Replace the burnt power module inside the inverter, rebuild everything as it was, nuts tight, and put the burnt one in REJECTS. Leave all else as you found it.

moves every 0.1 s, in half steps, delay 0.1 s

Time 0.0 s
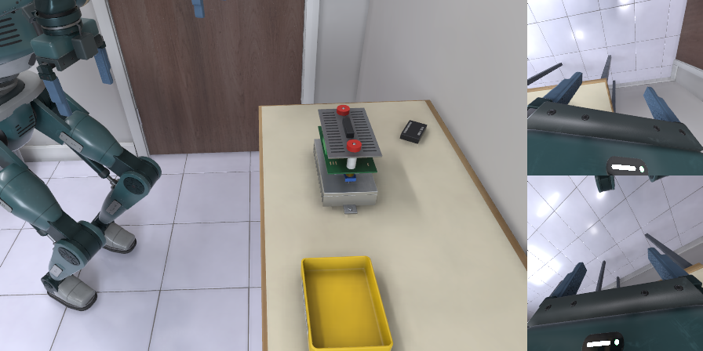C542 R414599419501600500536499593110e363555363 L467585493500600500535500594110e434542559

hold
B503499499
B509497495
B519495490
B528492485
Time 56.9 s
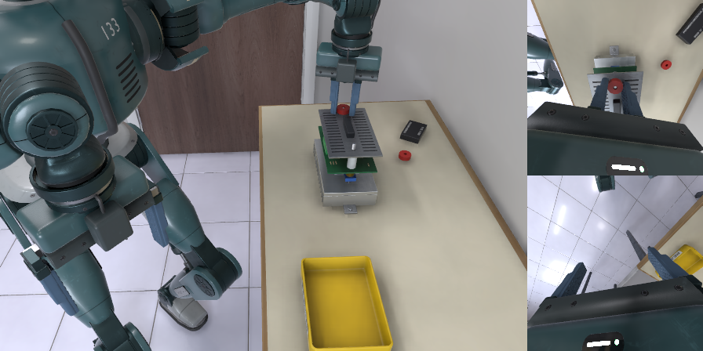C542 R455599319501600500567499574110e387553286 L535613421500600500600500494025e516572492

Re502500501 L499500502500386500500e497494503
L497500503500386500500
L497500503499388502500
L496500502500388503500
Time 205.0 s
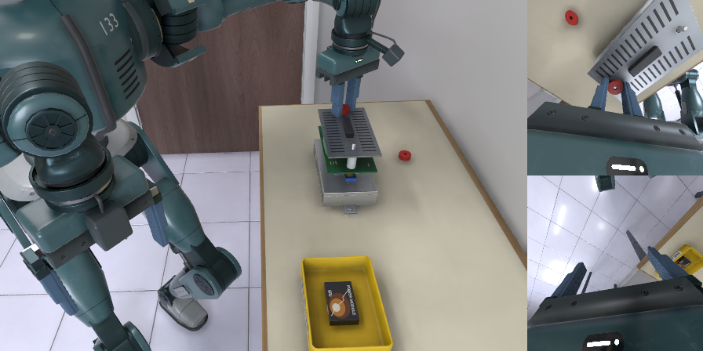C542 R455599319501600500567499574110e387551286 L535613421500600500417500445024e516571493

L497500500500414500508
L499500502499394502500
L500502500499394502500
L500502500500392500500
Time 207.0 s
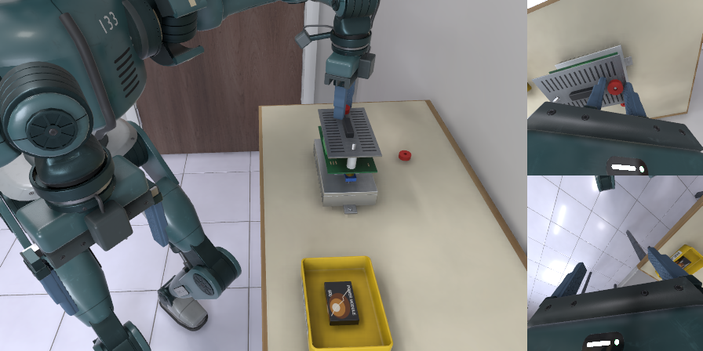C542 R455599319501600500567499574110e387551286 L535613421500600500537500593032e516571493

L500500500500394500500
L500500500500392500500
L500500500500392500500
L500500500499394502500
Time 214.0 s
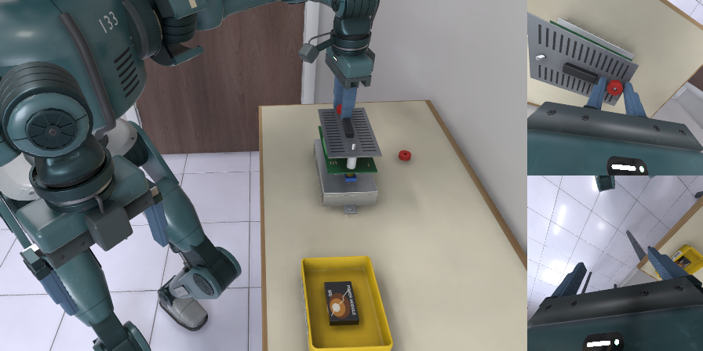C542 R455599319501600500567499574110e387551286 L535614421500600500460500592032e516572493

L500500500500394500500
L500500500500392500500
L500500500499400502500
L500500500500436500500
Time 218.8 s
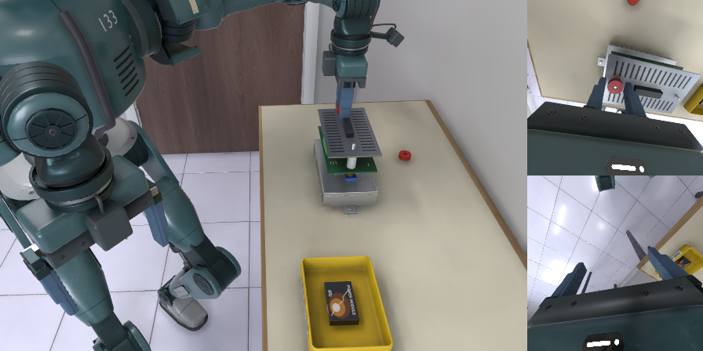C542 R455599319501600500567499574110e387550286 L535614421500600500521500402032e516572493

L500500500500394500500
L500500500500392500500
L500500500499392502500
L500500500499394502500
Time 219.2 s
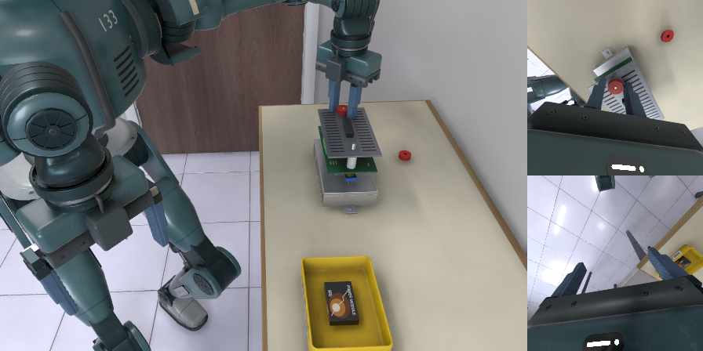C542 R455599319501600500567499574110e387550286 L535614421501600500584499445032e516572493

L500500500500394500500
L500500500502392501500
L500500500499392502500
L500500500499392502500
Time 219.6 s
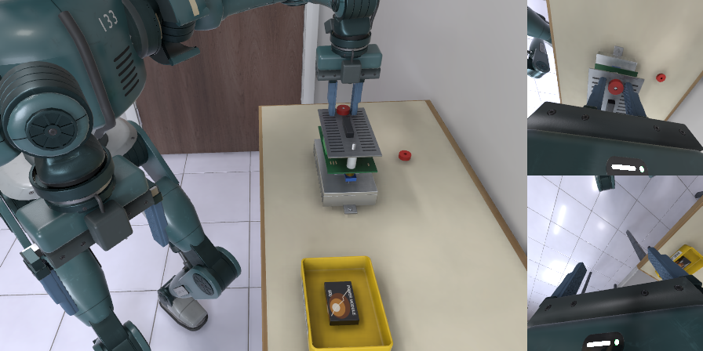C542 R455599319501600500567499574110e387550286 L535614421500600500598500521032e516573493

L500500500500394500500
L501500498500394500500e503494500
L500500500500394500500
L500498500499400502500
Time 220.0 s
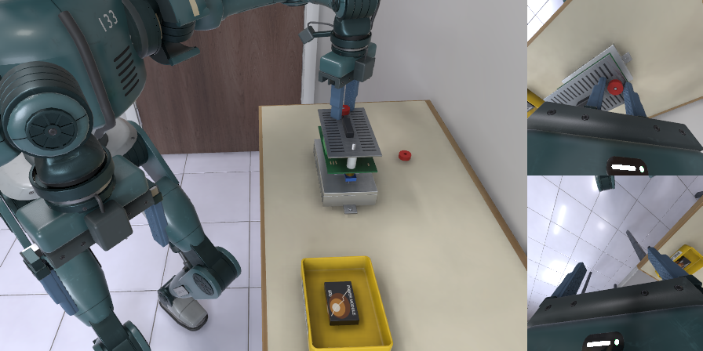C542 R455599319501600500567499574110e387550286 L535614421501600500555500583032e516572493

L500500500499436502500
L500500500
L500500500500496500500
hold
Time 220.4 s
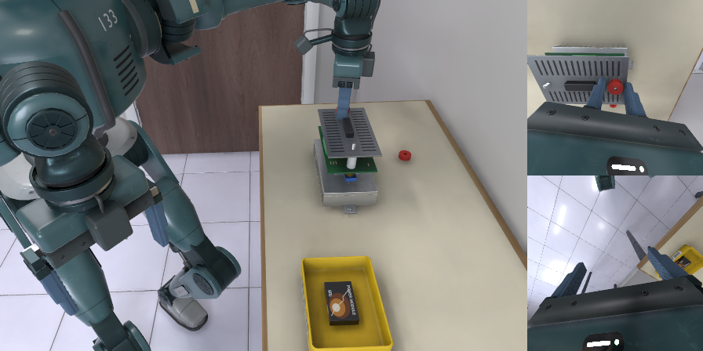C542 R455599319501600500567499574110e387550286 L535614421500600500519500598032e516572493

hold
L500500500500510500468
L500500500500522500500
L500500500500552500500
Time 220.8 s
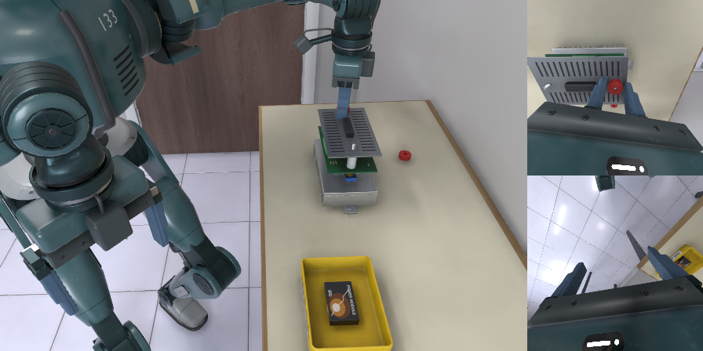C542 R455599319501600500567499574110e387550286 L535614421500600500527500596024e516572493

L500500500500582500500
L500500500500598500500
L498500499501602498500
L498500499501600498500
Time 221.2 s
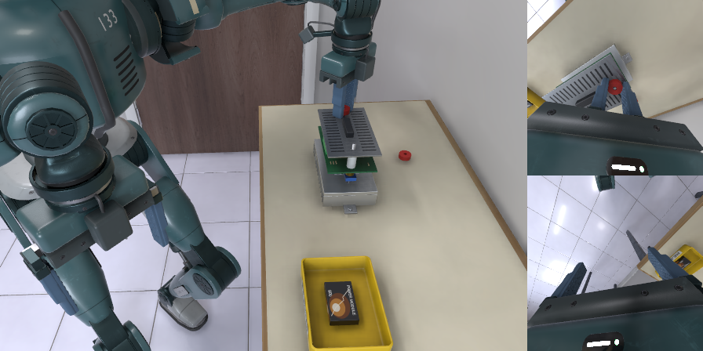C542 R455599319501600500567499574110e387550286 L535614421500600500580500560023e516572492

L498500499500600500500
L498500499500600500500
L498500499500600500500
L498500499500602500500
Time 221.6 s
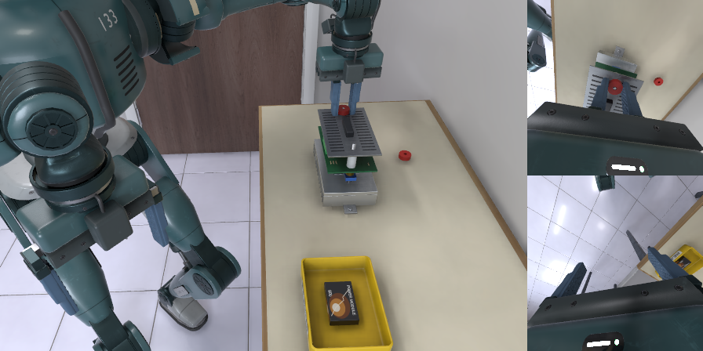C542 R455599319501600500567499574110e387550286 L535614421500600500600500500023e516573492

L498500499500602500500
L498500499500602500500
L498500499500600500500
L498500499500600500500
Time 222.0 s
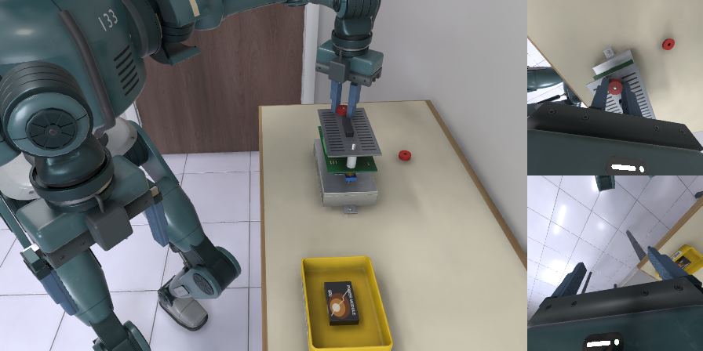C542 R455599319501600500567499574110e387550286 L535614421500600500568500426023e516573492

L498500499500598500500
L498500499500584500500
L498500499500566500500
L497500500500558500500e502494501
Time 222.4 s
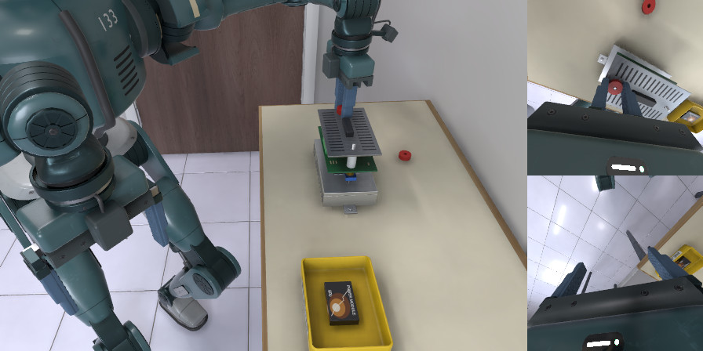C542 R455599319501600500567499574110e387550286 L535614421500600500514500401023e516573492

L497500500500552500500
L497500500500540500500
L497500500500528500500
L497500500500522500500
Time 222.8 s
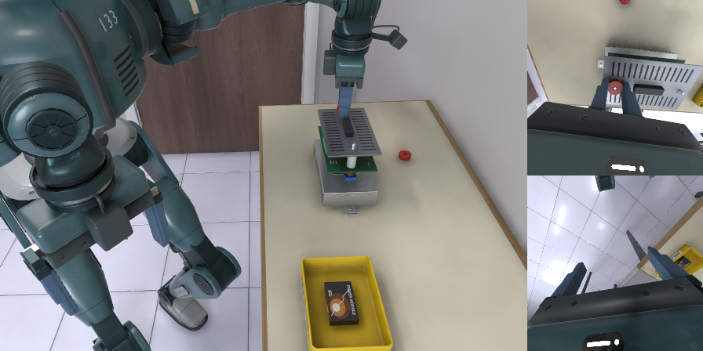C542 R455599319501600500567499574110e387550286 L535614421500600500484500401023e516572493

L497500500501520498500
L497500500501520498500
L497500500500520500500
L497500500502520501500
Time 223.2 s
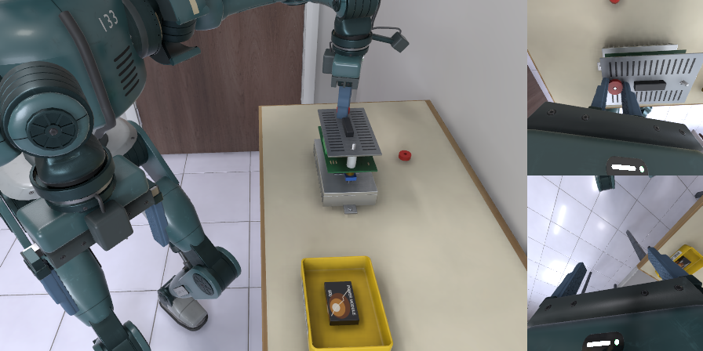C542 R455599319501600500567499574110e387550286 L535614421500600500471500404023e516572493

L497500500502518501500
L497500500500518500500
L497500500500520500500
L497500500500520500500
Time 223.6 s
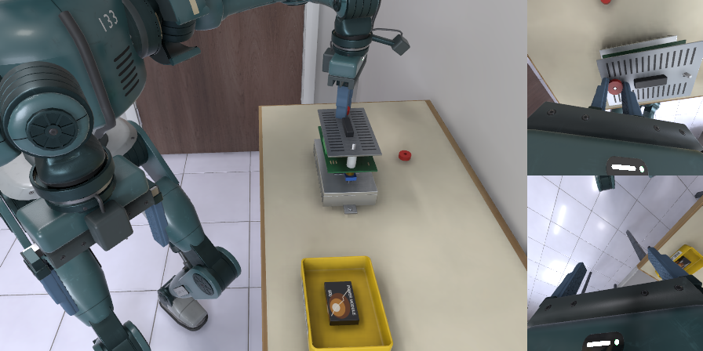C542 R455599319501600500567499574110e387550286 L535614421500600500459500409023e516572493

L497500500500520500500
L497500500501520498500
L497500500501520498500
L497500500500520500500
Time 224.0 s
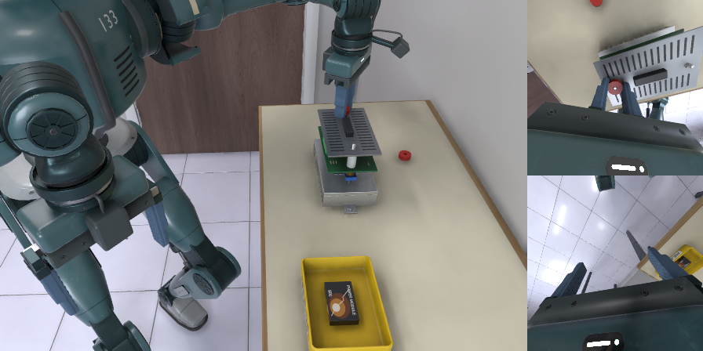C542 R455599319501600500567499574110e387550286 L535614421500600500447500415023e516572493

L497500500500520500500
L497500500501520498500
L497500500501518498500
L497500500502512501500
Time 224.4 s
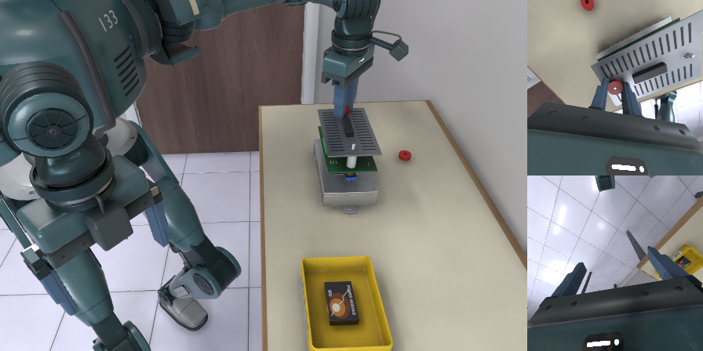C542 R455599319501600500567499574110e387550286 L535614421500600500437500423023e516572493

hold
hold
L497500500500502500512
hold
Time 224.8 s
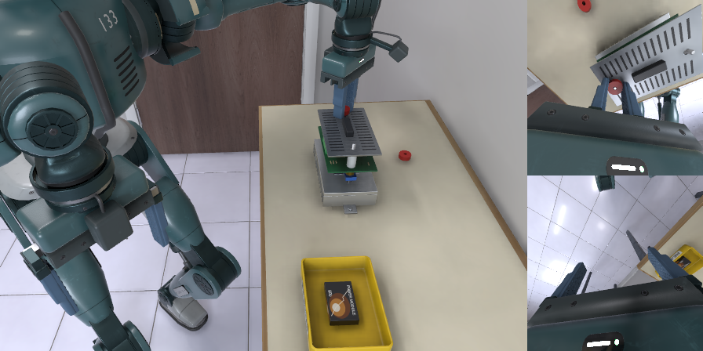C542 R455599319501600500567499574110e387550286 L535614421500600499435500424028e516572493

hold
hold
L500498500
L500480500
L503458500500496500500
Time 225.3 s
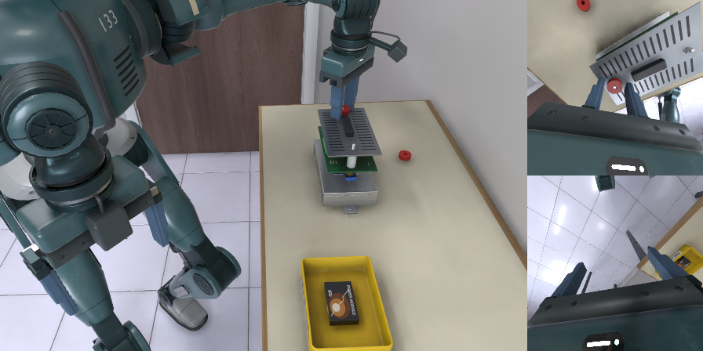C542 R455599319501600500567499574110e387550286 L535612421500600500435500424035e516572492

L511434499500474500500
L521426499502448501500e520494475
L534444499500424500500e519492477
L540472499500408500500
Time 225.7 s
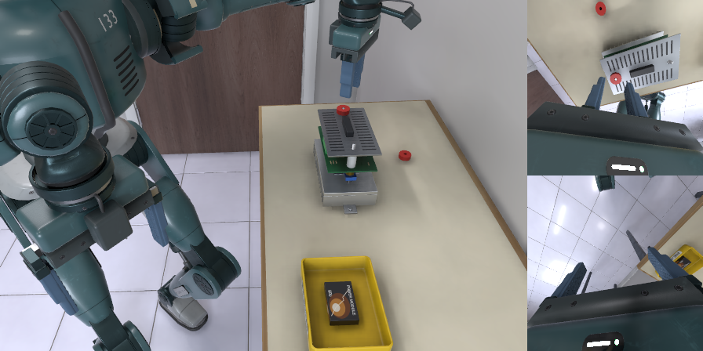C542 R455599319501600500567499574110e387550286 L540599421500600500464500407035e519571488

L541494500502400501500
L542506498500400500500
L542516498500400500500
L544522500500398500500
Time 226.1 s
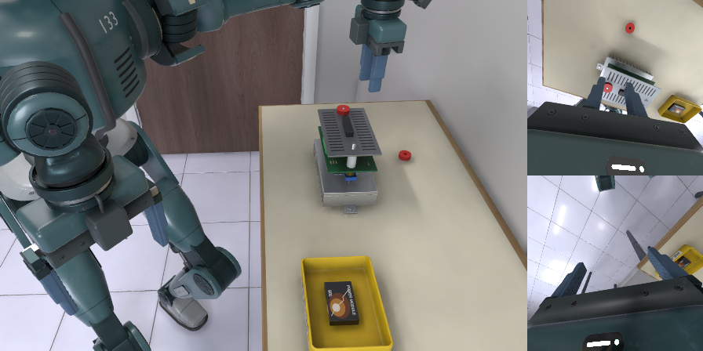C542 R455599319501600500567499574110e387551286 L548599421500600500536500407035e521572485

L544530500500398500500
L544536497500398500500
L542540498500398500500
L544548500500398500500e505506491
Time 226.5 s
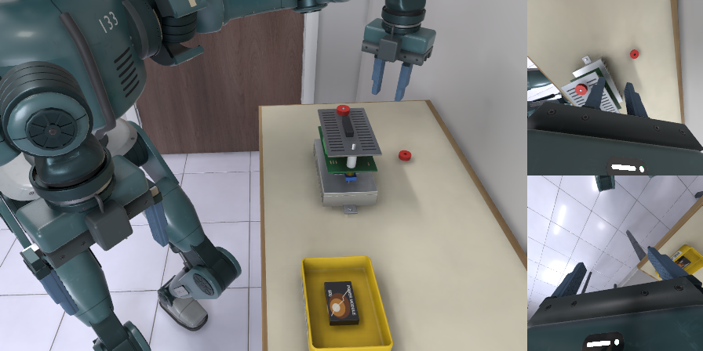C542 R455599319501600500567499574110e387551286 L558607421500600500590500457035e522575482

L544556500500398500500e505506491
L544564497500398500500
L541582497500400500500
L540596499500408500500
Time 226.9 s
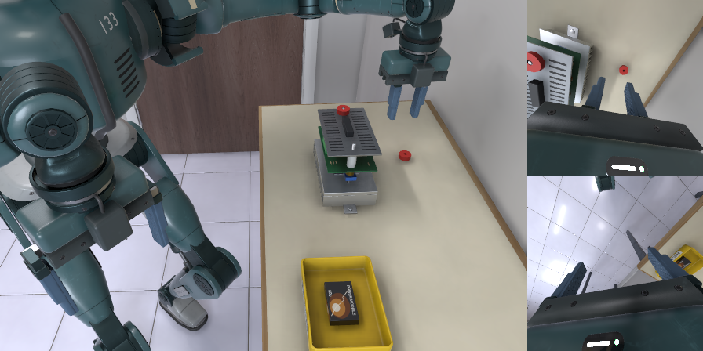C542 R455599319501600500567499574110e387551286 L567621420499600500595500530035e523577480

L528590500500436500500
L516572500498466499500
L506540499500486497500
L500512500
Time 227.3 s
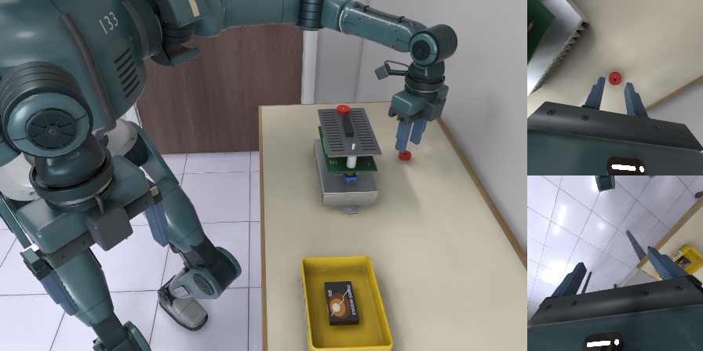C542 R455599319501600500567499574110e387551286 L571636420500600500581500559035e523582478

hold
hold
L500518500
L500534500
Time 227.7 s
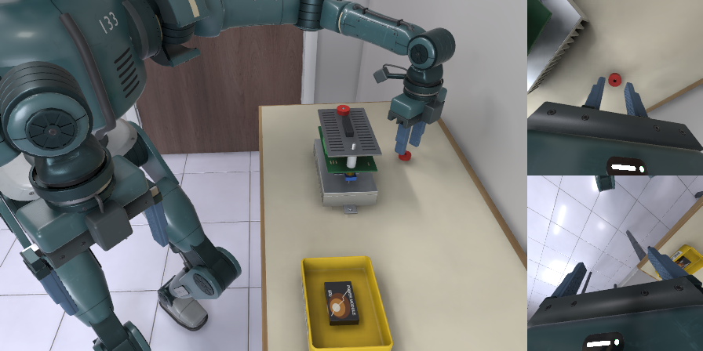C542 R455599319501600500567499574110e387551286 L571637420500600500581500559035e523582478

L500534500
L500522500
L500510500
hold
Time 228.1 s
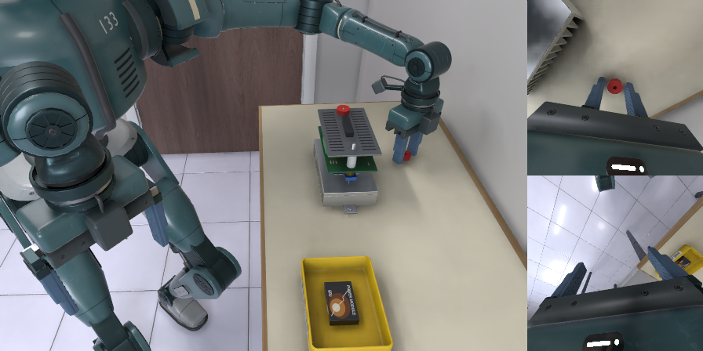C542 R455599319501600500567499574110e387551286 L571643420500600500581500559035e523584478

L500500500
hold
L500500500500500500483
hold
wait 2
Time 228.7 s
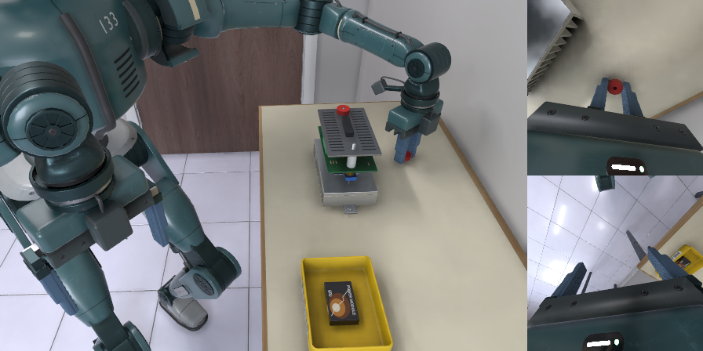C542 R455599319501600500567499574110e387551286 L571643420500600500581500559024e523584478

L500498500
L500492500500500500493
L500480500
L498458499500496500500
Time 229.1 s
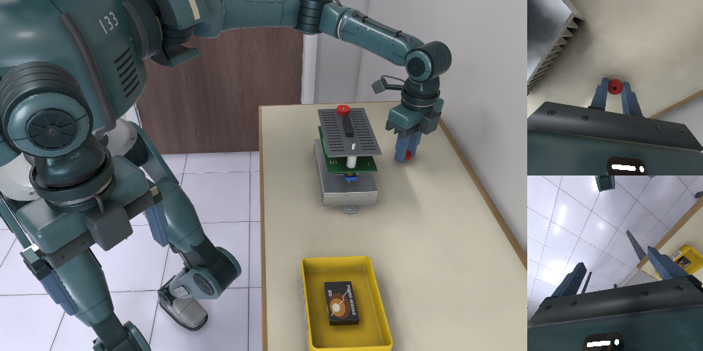C542 R455599319501600500567499574110e387551286 L571641420500600500581500559024e523583478

L494434495499488502500
L481408485500468503500
L469394475502448501500
L457400465500428500500e510478485
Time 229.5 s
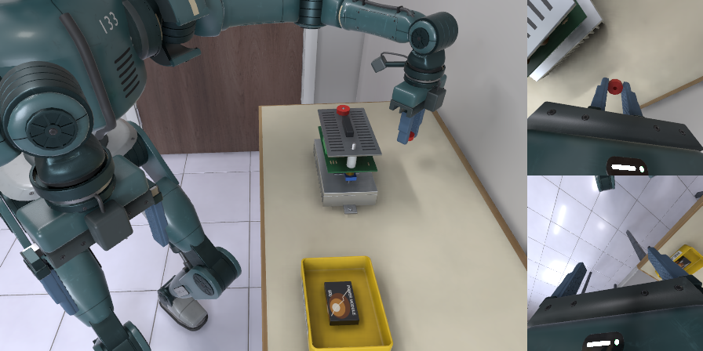C542 R455599319501600500567499574110e387551286 L567623417500600500566500575024e524579477

L449416461500414500500e511482480
L448434460500408503500e512486476
L447450457500408503500e511494473
L447460457499406502500e511482478
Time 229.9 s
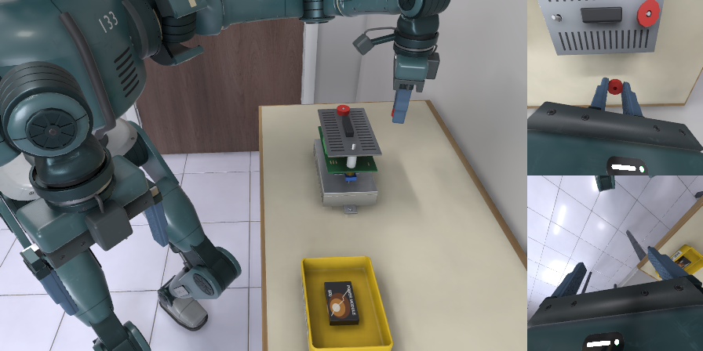C542 R455599319501600500567499574110e387550286 L556608409500600500507500600024e526576473

L446470459500406500500e509480479
L446478459500406500500e509476479
L446488456499406502500e509482476
L447496457499406502500e508486478
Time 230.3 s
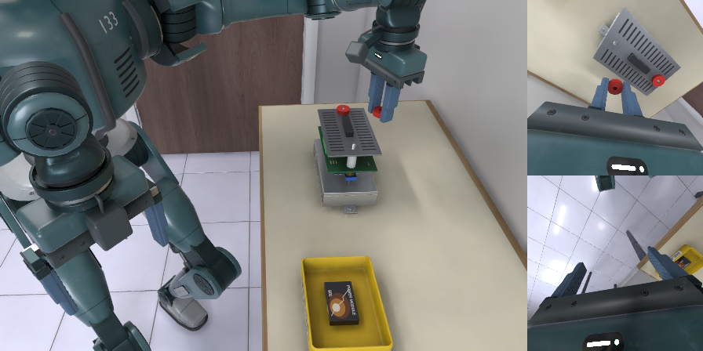C542 R455599319501600500567499574110e387551286 L545603399500600500442500581024e528572468

L449508461499410502500e507490475
L458524469499428502500e504500485
L474534479499452502500e502510491
L489524488500476500500e501506498
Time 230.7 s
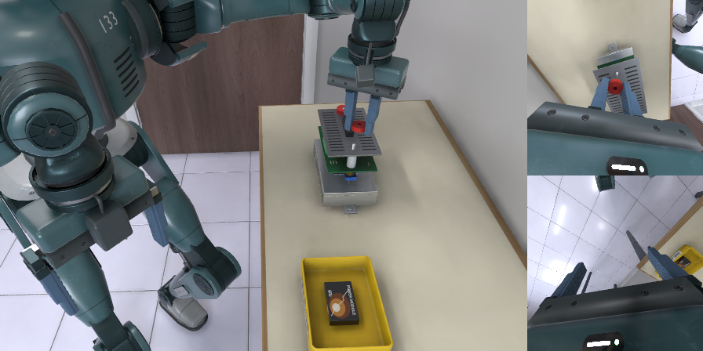C542 R455599319501600500567499574110e387551286 L536607393500600500409500542024e529572465

L497510497
hold
hold
hold
hold
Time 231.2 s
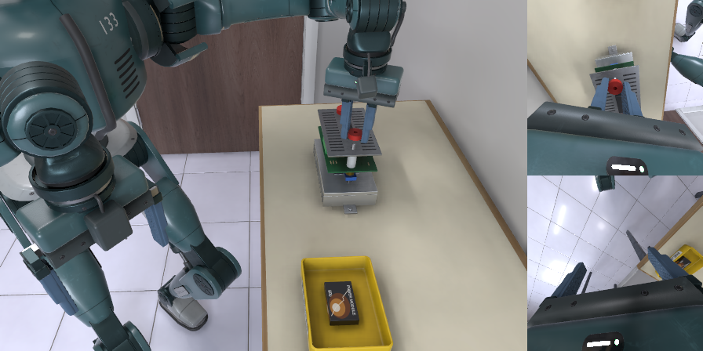C542 R455599319501600500567499574110e387551286 L536608392500600500408500539024e529572465

L500508500
L500516500500498500500
L500524500
L500526500
L500520500
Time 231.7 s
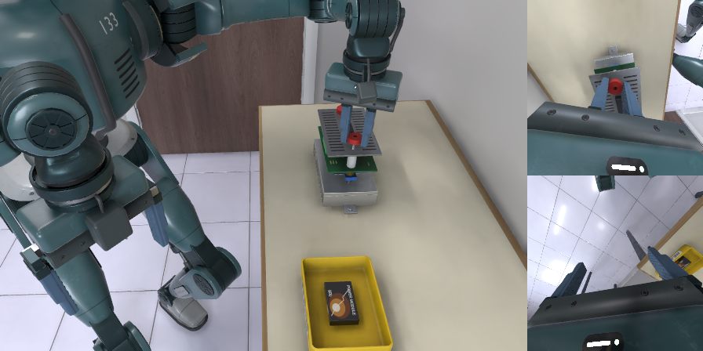C542 R455599319501600500567499574110e387551286 L536612392500600500408500538024e529573465

hold
hold
L500502500500544500504
L500502500500588500500
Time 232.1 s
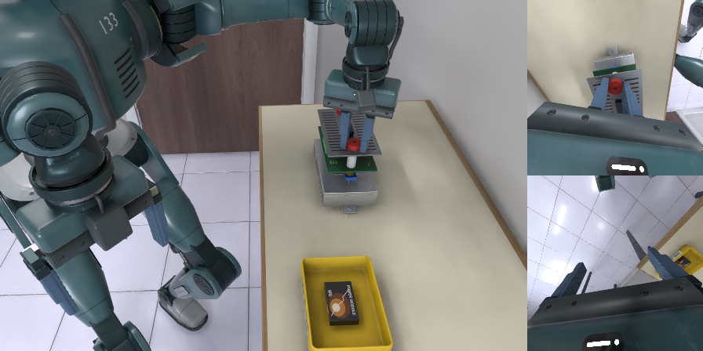C542 R455599319501600500567499574110e387551286 L536613392500600500409500541024e529574465

L500502500500606500500
L500502500500606500500
L500502500500606500500
L500502500500606500500e500494500
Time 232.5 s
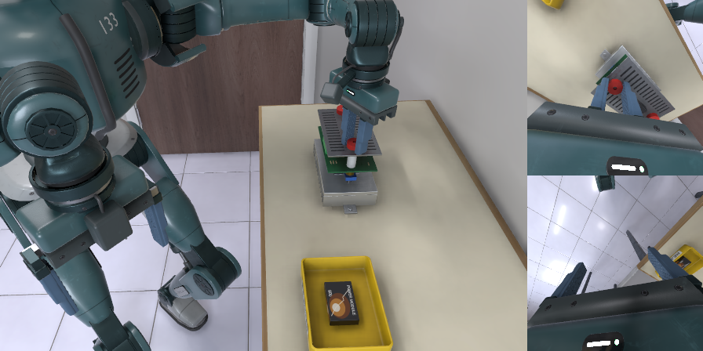C542 R455599319501600500567499574110e387551286 L536613392500600500463500593024e529574465

L500502500498606499500
L500502500498606499500
L500502500500606500500
L500502500500608500500
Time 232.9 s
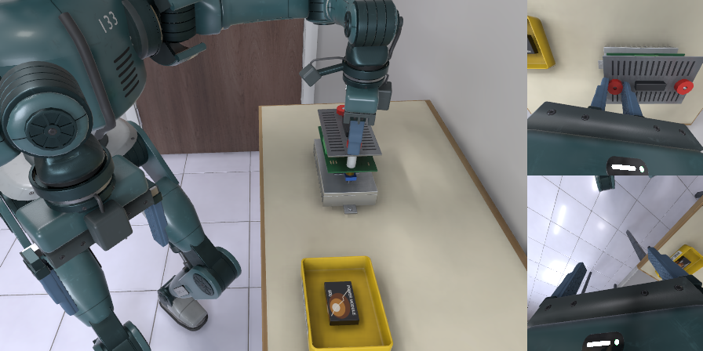C542 R455599319501600500567499574110e387551286 L536613392500600500538500592024e529574465

L500502500500608500500
L500502500500606500500e500498500
L500502500500606500500
L500502500500608500500
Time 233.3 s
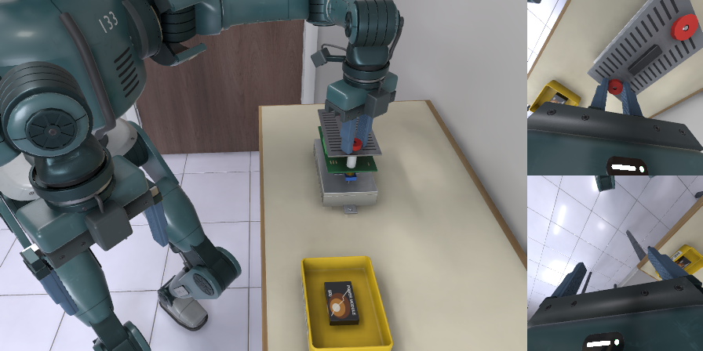C542 R455599319501600500567499574110e387550286 L536613392500600500592500538024e529574465

L500502500501606498500
L500502500500606497500e500496500
L500502500498608499500
L500502500500608500500
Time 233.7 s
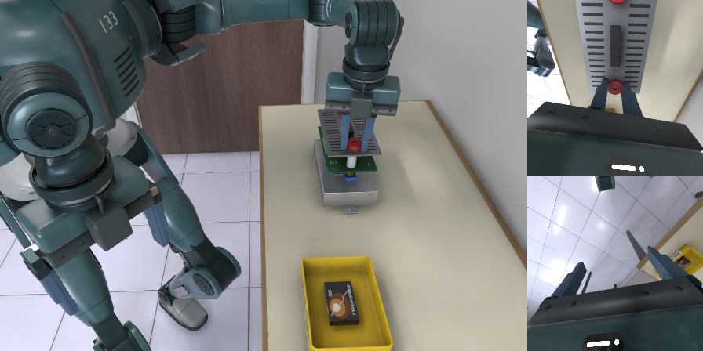C542 R455599319501600500567499574110e387551286 L536613392500600500592500461024e529574466

L500502500500606500500
L500502500500606500500
L500502500500606500500
L500502500498606499500e500494500
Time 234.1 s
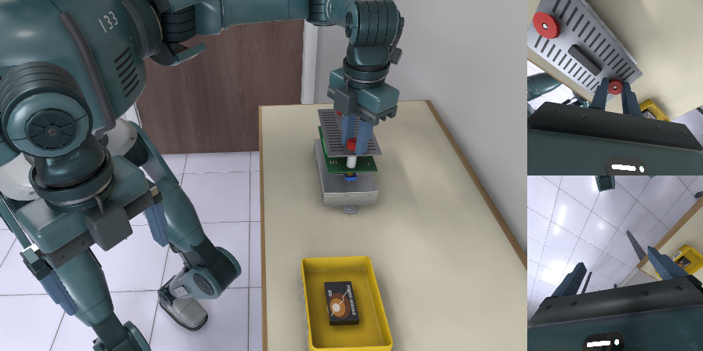C542 R455599319501600500567499574110e387551286 L536613392500600500538500408024e529574465

L500502500498606499500
L500502500500606500500
L500502500500608500500
L500502500500608500500
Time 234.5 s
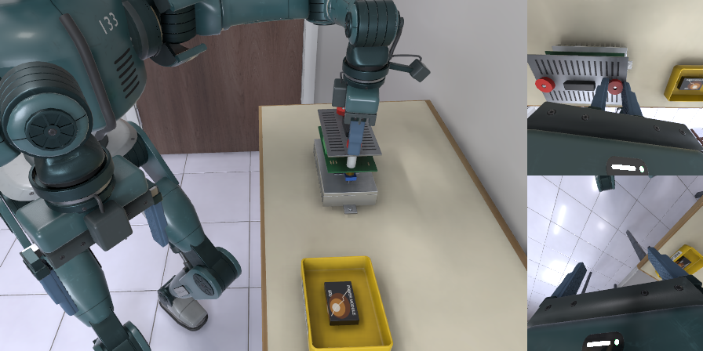C542 R455599319501600500567499574110e387551286 L536613392500600500462500407024e529574465

L500502500498606499500
L500502500498600499500e499496504
L500502500500562500500
L500502500500524500500
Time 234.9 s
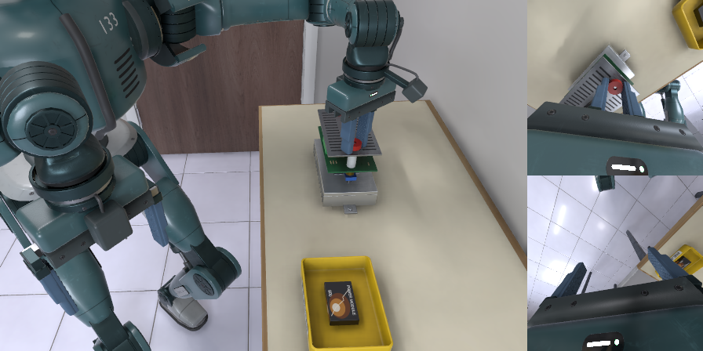C542 R455599319501600500567499574110e387551286 L536613392500600500410500456024e529574466

hold
hold
L500502500500456500510
L500502500500412500508
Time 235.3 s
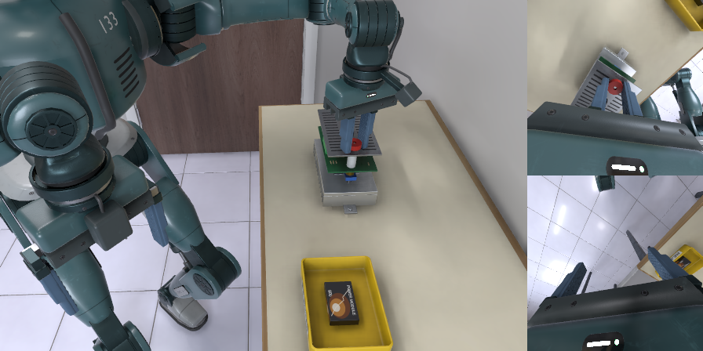C542 R455599319501600500567499574110e387551286 L536613392500600500409500458024e529574466

L500500500500392500500
L500500500502392501500
L500500500502394501500e500494503
L500500500500394500500
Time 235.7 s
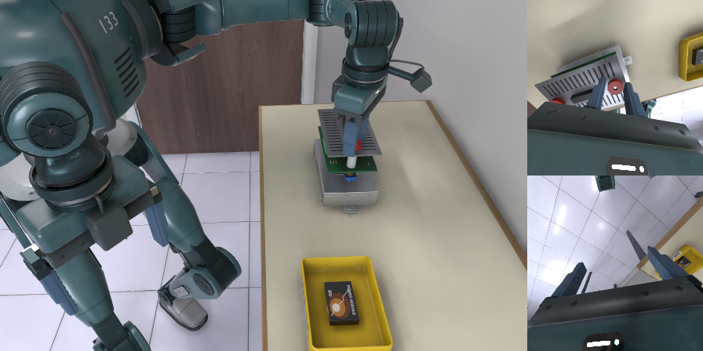C542 R455599319501600500567499574110e387551286 L536614392500600500465500406032e529574465

L500498500500392500500
L500500500500394500500
L500500500500394500500
L500500500500392500500
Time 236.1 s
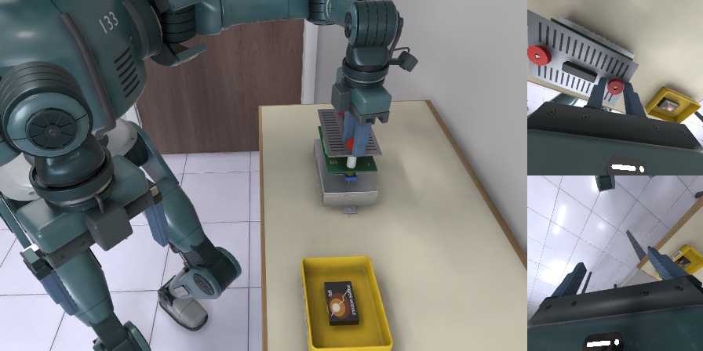C542 R455599319501600500567499574110e387551286 L536614392500600500541500409032e529574466

L500500500500392500500
L500500500499394502500e500492500
L500500500499394502500
L500498500500392500500
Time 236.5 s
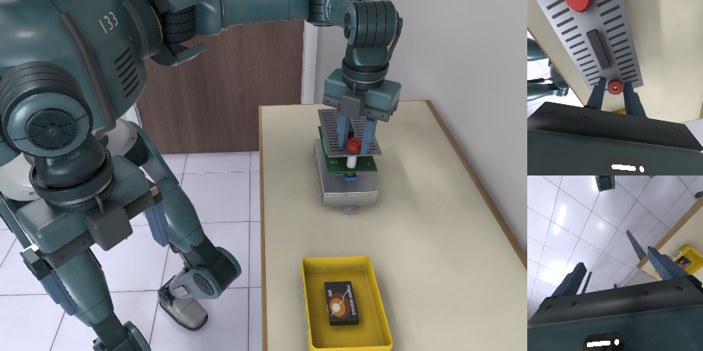C542 R455599319501600500567499574110e387551286 L536614392500600500594500465032e529573466

L500500500502394501500
L500500500500394503500
L500500500499392502500
L500500500500392500500
